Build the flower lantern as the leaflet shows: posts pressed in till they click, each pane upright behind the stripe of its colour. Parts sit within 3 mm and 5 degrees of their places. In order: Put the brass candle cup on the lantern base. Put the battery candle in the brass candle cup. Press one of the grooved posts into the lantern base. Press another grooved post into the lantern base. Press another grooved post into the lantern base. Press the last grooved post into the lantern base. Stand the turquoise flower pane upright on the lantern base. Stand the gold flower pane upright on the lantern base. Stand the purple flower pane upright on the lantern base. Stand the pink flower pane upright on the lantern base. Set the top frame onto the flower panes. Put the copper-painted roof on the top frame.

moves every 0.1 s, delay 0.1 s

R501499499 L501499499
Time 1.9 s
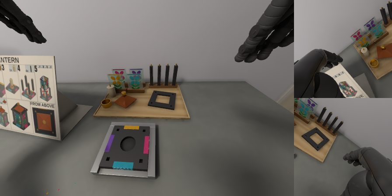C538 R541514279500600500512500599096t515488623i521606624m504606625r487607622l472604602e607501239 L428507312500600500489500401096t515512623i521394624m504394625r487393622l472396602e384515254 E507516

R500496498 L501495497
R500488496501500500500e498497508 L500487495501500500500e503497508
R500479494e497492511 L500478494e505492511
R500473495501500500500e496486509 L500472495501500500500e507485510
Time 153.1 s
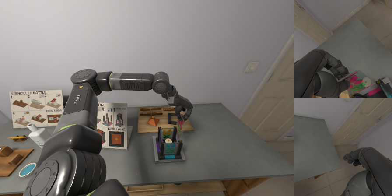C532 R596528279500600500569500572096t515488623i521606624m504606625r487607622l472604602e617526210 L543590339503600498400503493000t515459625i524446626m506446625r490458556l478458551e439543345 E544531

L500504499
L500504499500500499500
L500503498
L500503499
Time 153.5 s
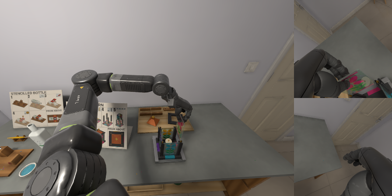C532 R596528279500600500569500572096t515488623i521606624m504606625r487607622l472604602e617526210 L543593339504600498400503493000t515459624i524446626m506446625r490458556l478458551e439544345 E544531

L499504499
L499504499
L500504498
hold
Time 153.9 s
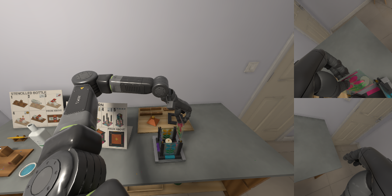C532 R596528279500600500569500572096t515488623i521606624m504606625r487607622l472604602e617526210 L543595339504600498400504493000t515459624i524446626m506446625r490458556l478458551e439545345 E544531

hold
L500498499
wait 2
L500505499
L500513499
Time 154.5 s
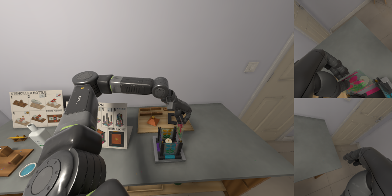C532 R596528279500600500569500572096t515488623i521606624m504606625r487607622l472604602e617526210 L543596339504600498400504493000t515459624i524446626m506446625r490458556l478458551e439545345 E544531

L499521499
L499526499
L500528499e502507502
L500529498e504506502
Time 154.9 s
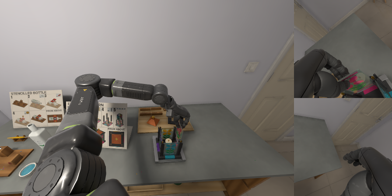C532 R596528279500600500569500572096t515488623i521606624m504606625r487607622l472604602e617526210 L543605339504600498400504493000t515459624i524446626m506446625r490458556l478458551e439548346 E544531

L500528498e506506502
L500528498
L500523499
L500517499
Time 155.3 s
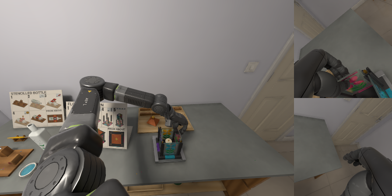C532 R596528279500600500569500572096t515488623i521606624m504606625r487607622l472604602e617526210 L543617339504600498400504493000t515459625i524446625m506446625r490458556l478458551e441550347 E544531

L499513499
L499511499
L500505499
hold
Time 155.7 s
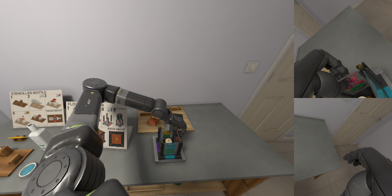C532 R596528279500600500569500572096t515488623i521606624m504606625r487607622l472604602e617526210 L543623339504600498400504493000t515459625i524447625m506446625r490458556l478458551e442553347 E544531

hold
Lt501490497i498505498m500504499r500499500
L500499499t500497499i499502499m500501499
Lt500501500i500499500m500499500r500501500
Lt500501500i501499500m500499500r500501500
Lt500502500i500498500m500498500
Lt500502500i500497500m500497500
Lt500506500i500494500m500494500r500500501l500501501
Lt500509500i500492500m500492500r500502503l501502504
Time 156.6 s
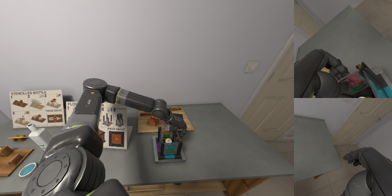C532 R596528279500600500569500572096t515488623i521606624m504606625r487607622l472604602e617526210 L543623339504600498400504493003t515462625i524444626m506444625r490458556l478458551e442553348 E544531

Lm500495500r500501506l500501503
Lm500497500r500501504l501502505
Lr500500503l500500503
Lr500500502l500500503
